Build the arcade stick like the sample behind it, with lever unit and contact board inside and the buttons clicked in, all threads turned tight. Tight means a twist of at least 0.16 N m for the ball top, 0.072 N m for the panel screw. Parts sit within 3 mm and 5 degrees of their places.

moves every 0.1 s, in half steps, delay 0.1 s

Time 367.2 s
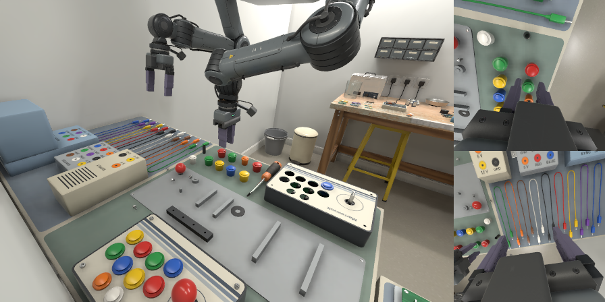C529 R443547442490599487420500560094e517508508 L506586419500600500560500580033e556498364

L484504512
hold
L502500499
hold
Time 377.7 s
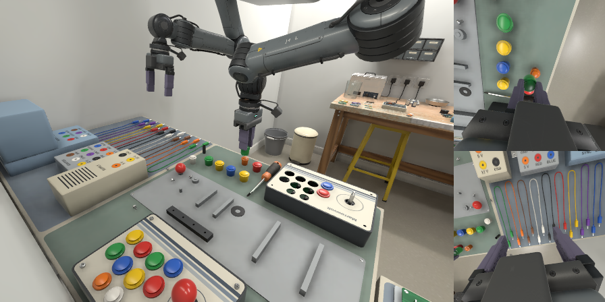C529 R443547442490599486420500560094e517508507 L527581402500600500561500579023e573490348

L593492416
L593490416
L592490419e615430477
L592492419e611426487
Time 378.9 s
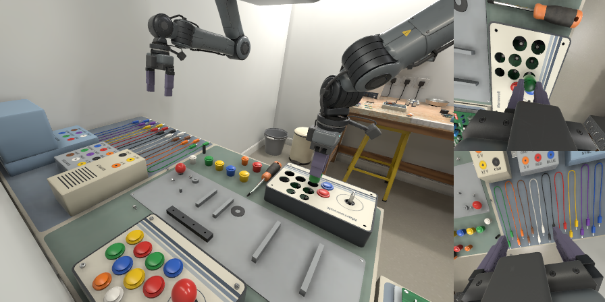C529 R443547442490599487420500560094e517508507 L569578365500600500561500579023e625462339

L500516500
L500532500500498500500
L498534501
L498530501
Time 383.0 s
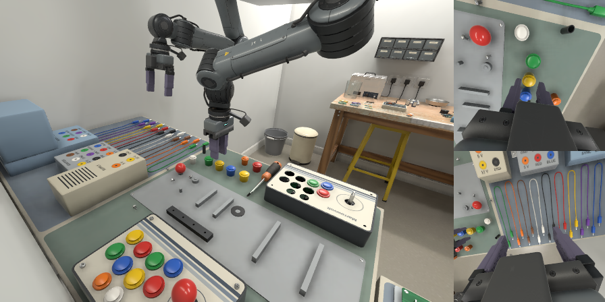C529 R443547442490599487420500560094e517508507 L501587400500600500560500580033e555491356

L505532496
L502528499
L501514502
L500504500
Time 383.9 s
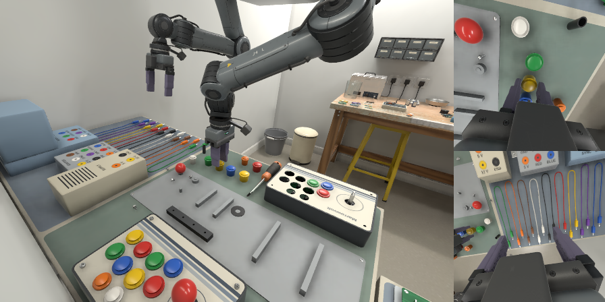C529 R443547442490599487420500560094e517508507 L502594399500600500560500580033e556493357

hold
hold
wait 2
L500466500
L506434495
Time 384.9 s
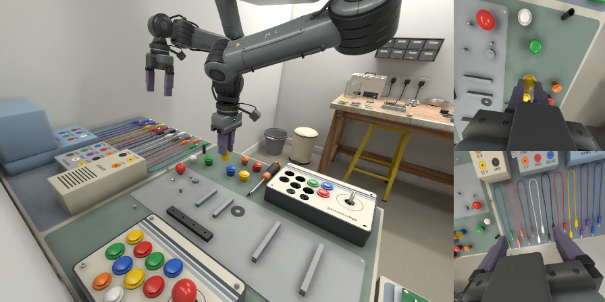C529 R443547442490599487420500560094e517508507 L509580394500600500560500580023e563488348

L605498428e618466455
L605500428e622458463
L605500428e621452472
L605498426e619448481
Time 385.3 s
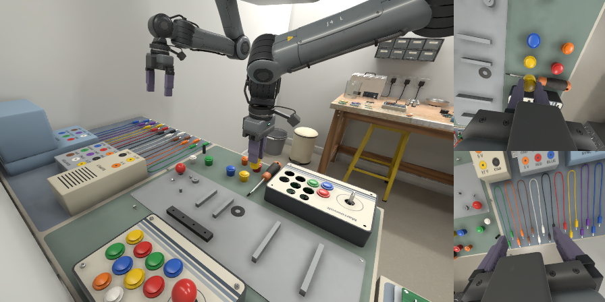C529 R443547442490599486420500560094e517508507 L532578378500600500560500580023e588480338

L605500426e616444492
L600498431e606444501
L582498444e583454507
L560500458e557466509
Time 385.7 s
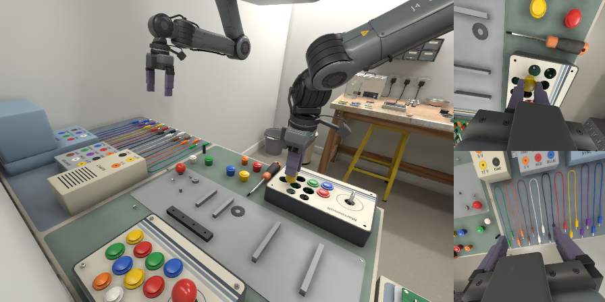C529 R443547442490599486420500560094e517508507 L555578363500600500560500580023e613468336

L530500479
L507500492
hold
hold
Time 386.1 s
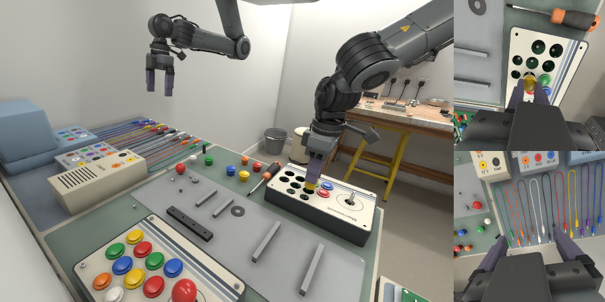C529 R443547442490599487420500560094e517508507 L563578357500600500560500580023e621463338

L500500500
hold
L500504500
L500518500
L501530502
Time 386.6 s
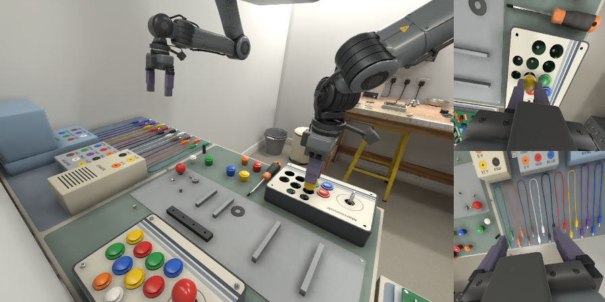C529 R443547442490599487420500560094e517508507 L563578357500600500560500580023e621463338

L501534502
L500530500
L500526500
L500520500
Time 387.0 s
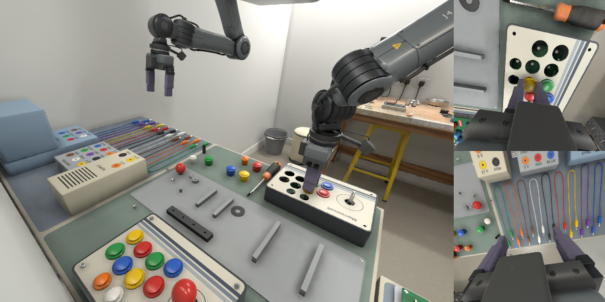C529 R443547442490599487420500560094e517508507 L563585357500600500560500580023e619467338

L500518500
L500520500
L500512500
L500502500
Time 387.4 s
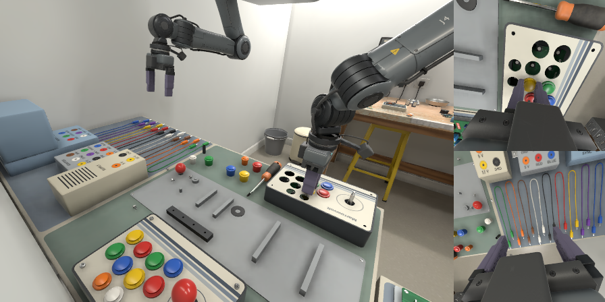C529 R444547442490599486420500560094e517508507 L563586357500600500560500580023e618468339

L500500500
hold
hold
hold
L500500500500502500510
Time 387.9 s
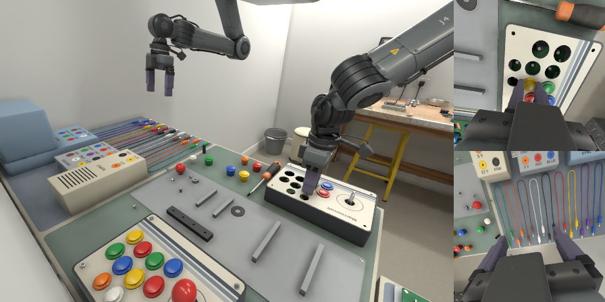C529 R443547442490599487420500560094e517508507 L563586357500600500560500580023e618468338

L500500500500502500505
hold
hold
hold
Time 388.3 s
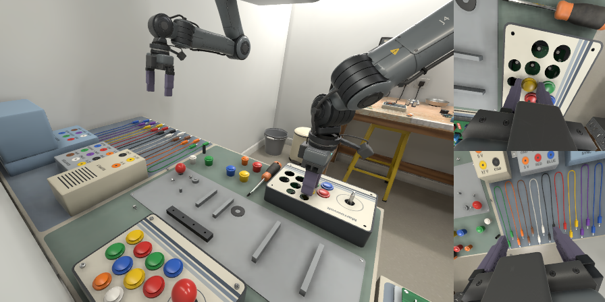C529 R443547442490599487420500560094e517508507 L563586357500600500561500579033e618468338

hold
L495490509500500500504
L486468522
L468466546
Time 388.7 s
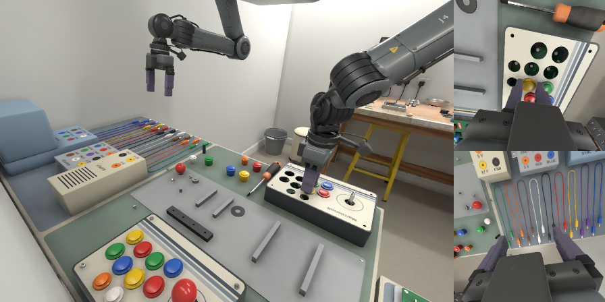C529 R443547442490599487420500560094e517508507 L562585358500600500561500579028e618468338

L446488574e447534496
L432508596e423554501
L429512602e413564512
L432512600e411566522
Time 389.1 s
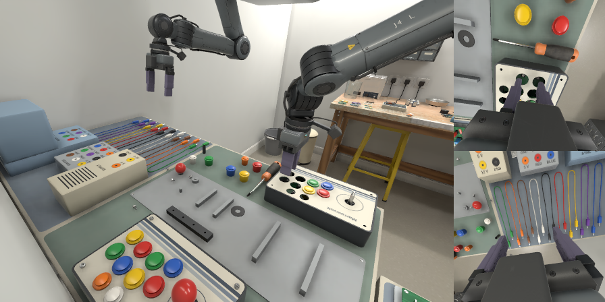C529 R443547442490599487420500560094e517508507 L550582375500600500561500579032e609474338

L434512600e408564530
L442516587e417556535
L455518565
L473514537
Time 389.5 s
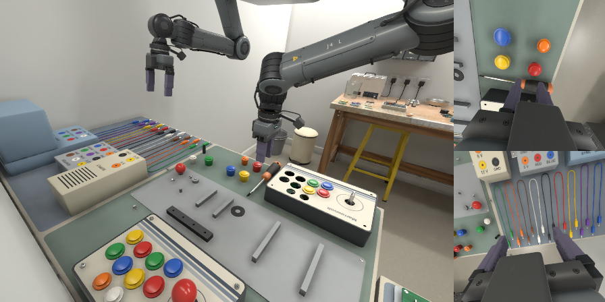C529 R443547442490599487420500560094e517508508 L537586395500600500561500579032e589488344

L491506513
L499500503
hold
hold
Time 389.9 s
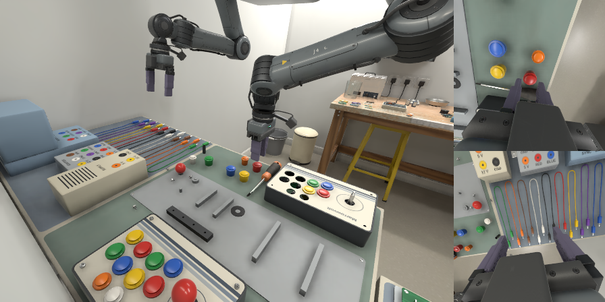C529 R443547442490599487420500560094e517508507 L534587399500600500561500579032e584491347

L501516502
L503532501
L503534501
L501526502
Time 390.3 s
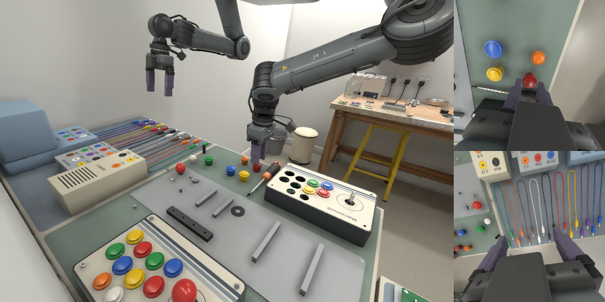C529 R443547442490599487420500560094e517508507 L535591399500600500561500579032e585492348

L501514502
hold
hold
L499500498500500500467
hold
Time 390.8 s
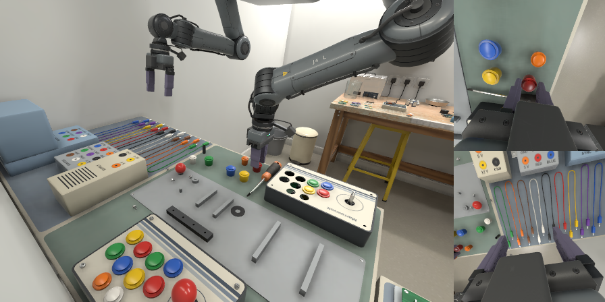C529 R443547442490599487420500560094e517508507 L535594399500600500561500579032e585493349

hold
hold
hold
hold
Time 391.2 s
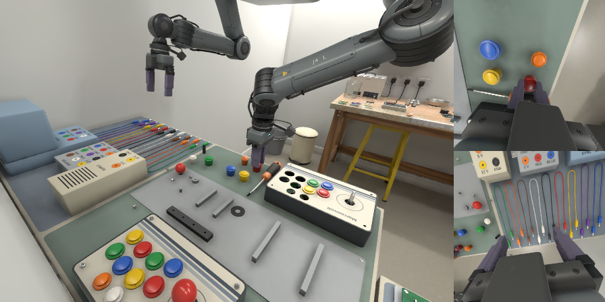C529 R443547442490599487420500560094e517508507 L535594399500600500561500579023e585493349

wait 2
L501472502
L504442498
L520426477e521468470
L539428457e543454460
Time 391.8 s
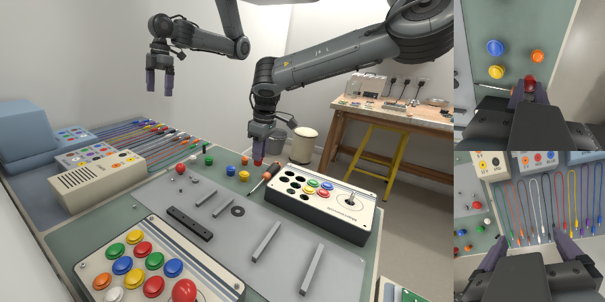C529 R443547442490599487420500560094e517508507 L535585398500600500561500579023e586491348

L560456434e576446460
L575486420500498500500e600440468
L582500415e610434479
L577502415
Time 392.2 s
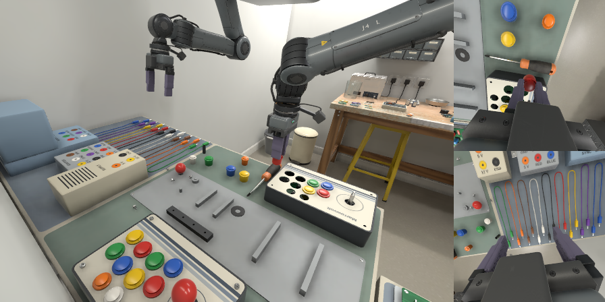C529 R443547442490599487420500560094e517508507 L549578383500600500560500580023e601480340

L562502433
L542502454
L522500476
hold
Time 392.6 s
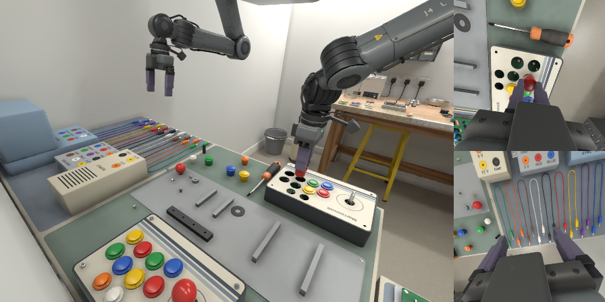C529 R443547442490599486420500560094e517508507 L562578370500600500560500580023e618469339

hold
hold
hold
hold
L500516500
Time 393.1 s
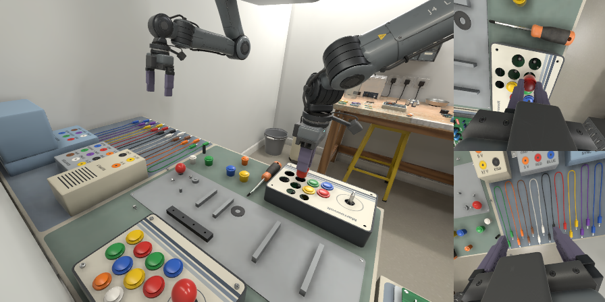C529 R443547442490599487420500560094e517508507 L562578370500600500560500580023e619468339

L500532500
L501536502
L498530501
L500524500
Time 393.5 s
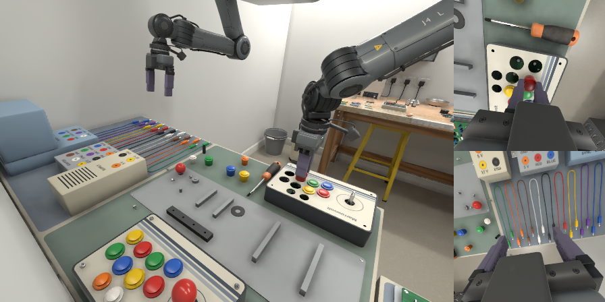C529 R443547442490599487420500560094e517508507 L562583370500600500560500580023e618471340

L500522500
L500518500
L498518501
L500510500
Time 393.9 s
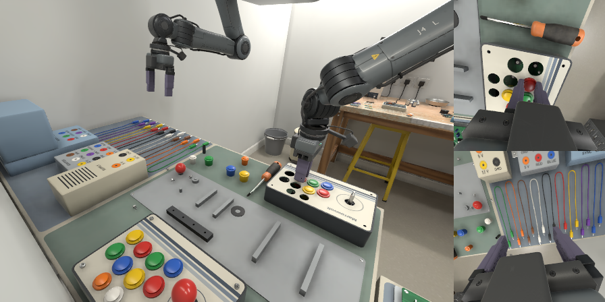C529 R444547442490599486420500560094e517508507 L562586370500600500561500580023e618472341

L500502500
L500500500
hold
hold
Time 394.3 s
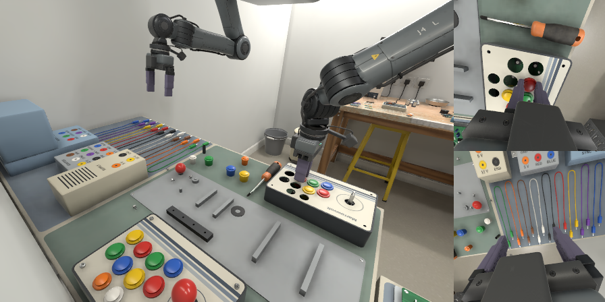C529 R443547442490599487420500560094e517508507 L562586370500600500560500580023e618472341

L500500500500500500510
L500500500500500500505
hold
hold
L489488505
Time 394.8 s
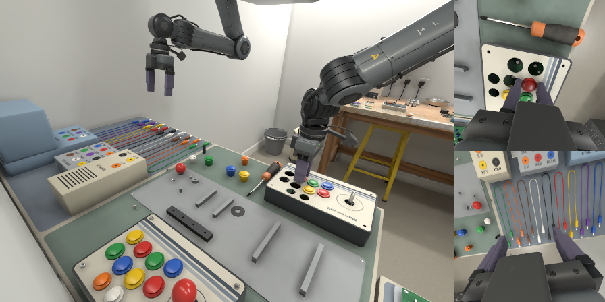C529 R443547442490599487420500560094e517508507 L562586370500600500561500580032e618472341

L471468514500500500504e477498489
L439466524
L406488540
L385506552
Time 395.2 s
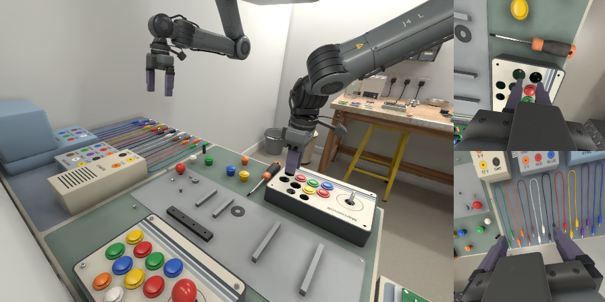C529 R444547442490599486420500560094e517508507 L552581374500600500560500580028e612473339

L380514554e371558517
L382514551e371548526
L382512549e376540536
L396514547
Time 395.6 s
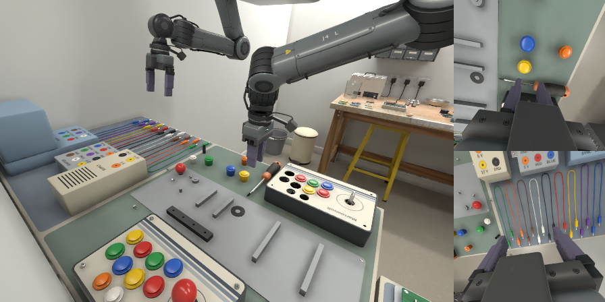C529 R443547442490599487420500560094e517508508 L526584385500600500561500580033e585485342

L420516537
L453514522
L481506507
hold
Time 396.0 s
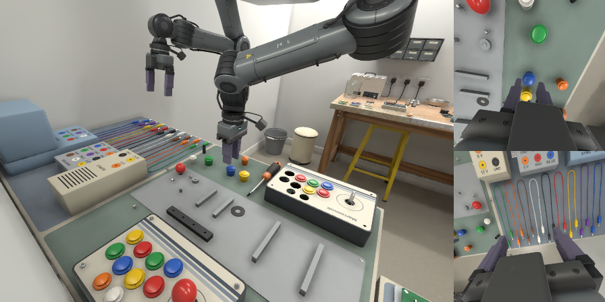C529 R443547442490599487420500560094e517508507 L511587392500600500560500580033e567491350

L502500499
hold
L502510499
L505524497
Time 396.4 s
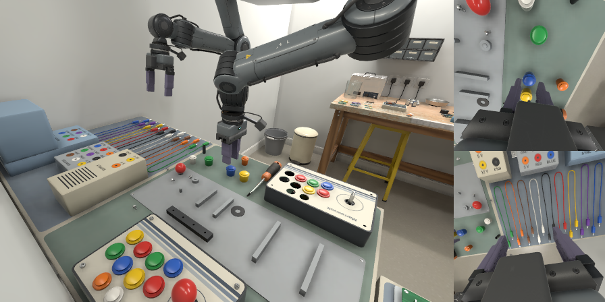C529 R443547442490599487420500560094e517508507 L511587392500600500561500580033e567491350

L507532497
L504530498
L500520500
L500508500
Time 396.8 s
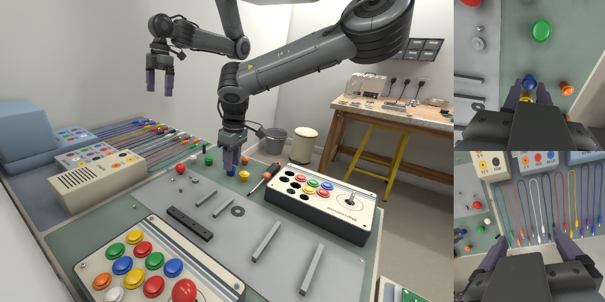C529 R443547442490599487420500560094e517508507 L512593392500600500560500580033e568493352

L500502500
hold
L500500500500500500467
hold
hold
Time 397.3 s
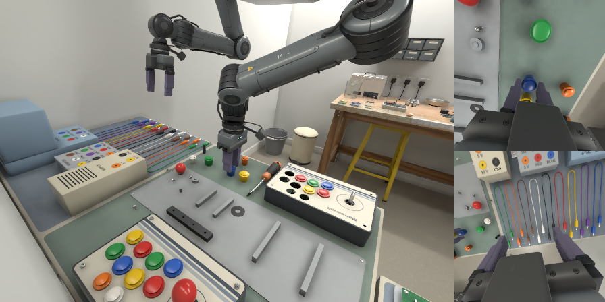C529 R443547442490599487420500560094e517508507 L512594392500600500561500580033e568493352

hold
hold
hold
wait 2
L502472499
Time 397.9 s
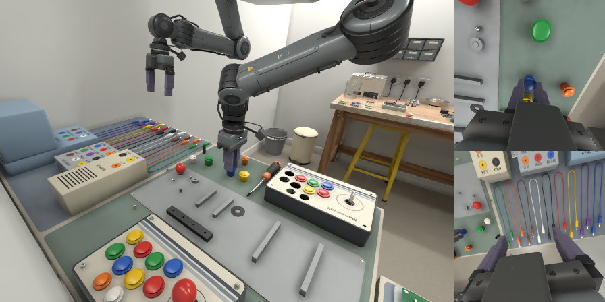C529 R443547442490599487420500560094e517508507 L512594392500600500561500580023e568493352

L508446494
L535438475
L564444457e560464454
L585462445e583458452
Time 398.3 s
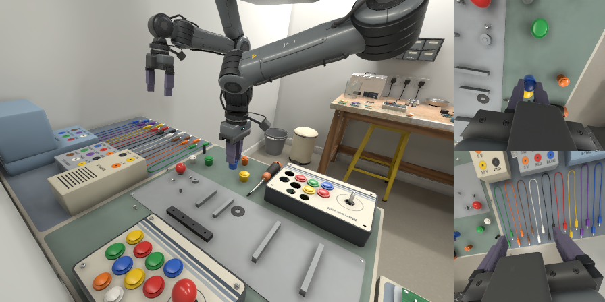C529 R443547442490599487420500560094e517508507 L515585389500600500561500580023e572490348

L593478439e598458460
L595486438e606456468
L595486438e607452478
L595486438e606446486
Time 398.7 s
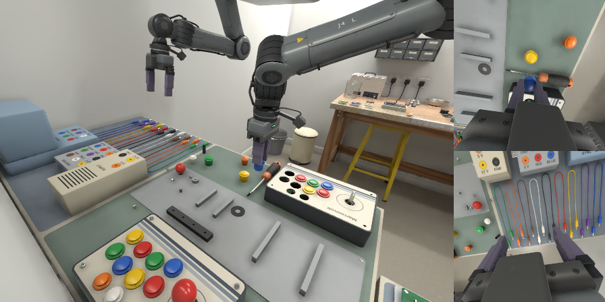C529 R443547442490599486420500560094e517508507 L534578377500600500561500580023e593480339

L589490440
L568502452
L545512470
L520510486
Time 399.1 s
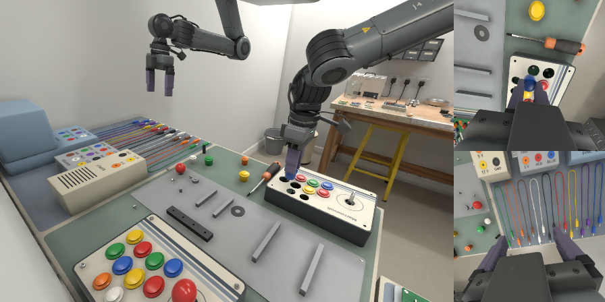C529 R444547442490599486420500560094e517508507 L553576364500600500560500580023e613470337

L505504497
hold
hold
hold
L500518500
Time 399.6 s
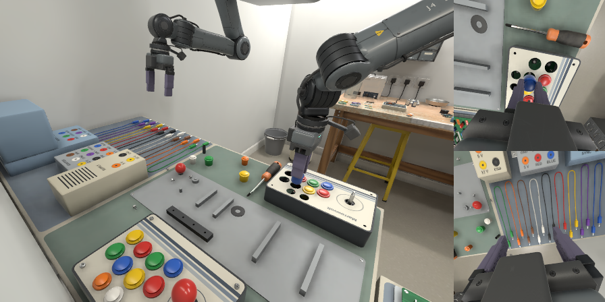C529 R443547442490599487420500560094e517508507 L556578362500600500561500580023e616469338

L500532500
L499534503
L500530500
L500526500
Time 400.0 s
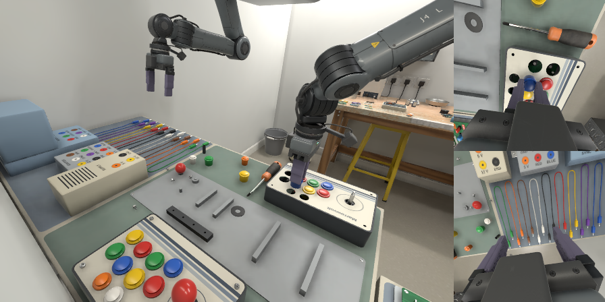C529 R443547442490599487420500560094e517508507 L556583362500600500561500580023e615471339

L498522501
L500518500
L498520501
L498512501
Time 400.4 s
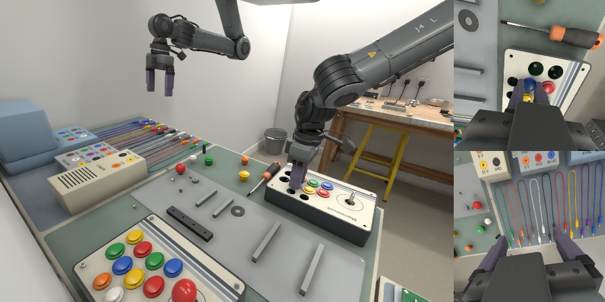C529 R444547442490599486420500560094e517508507 L556586362500600500561500580023e614473339

L500502500
L500500500
hold
hold
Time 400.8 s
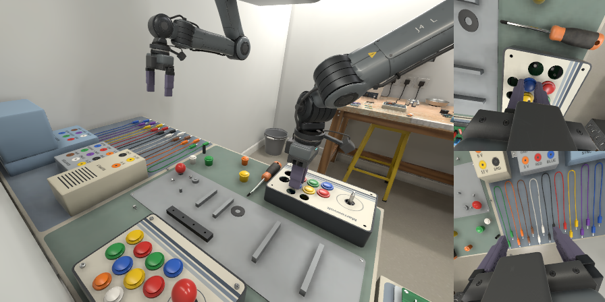C529 R443547442490599487420500560094e517508507 L556586362500600500561500580023e614473339

L498500501500500500510
L498500501500500500505
hold
hold
hold
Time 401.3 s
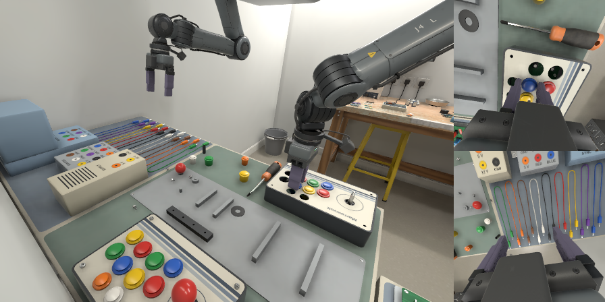C529 R443547442490599487420500560094e517508507 L556586362500600500561500580029e614473339

hold
L499498503500500500505
L482484513
L459472526e465506492
L427484543e431526495
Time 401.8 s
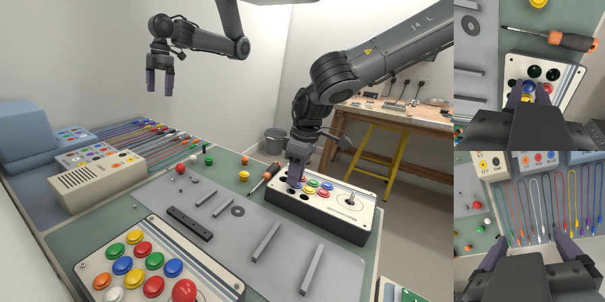C529 R444547442490599487420500560094e517508507 L553584364500600500560500580033e613473339

L406502559e403548506
L397512568e390556516
L401512567
L421514553
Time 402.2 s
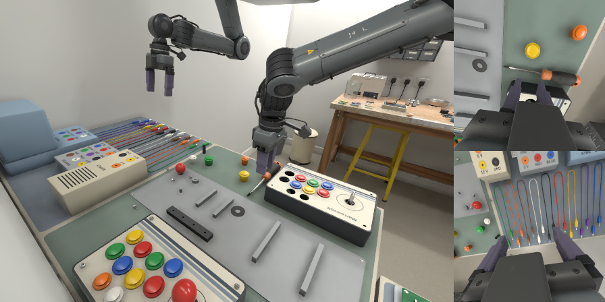C529 R443547442490599487420500560094e517508508 L533584377500600500561500580033e594482340

L444516535
L473512517
hold
hold
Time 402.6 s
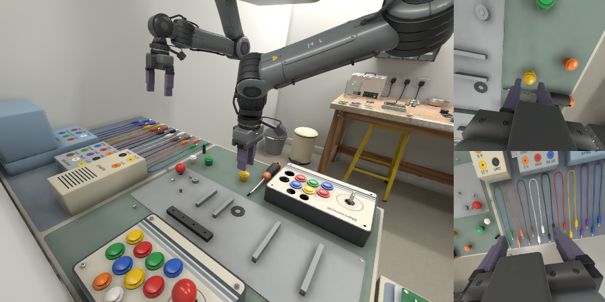C529 R443547442490599487420500560094e517508507 L522587384500600500560500580033e580489345

hold
L500516500
L498530501
L499532503
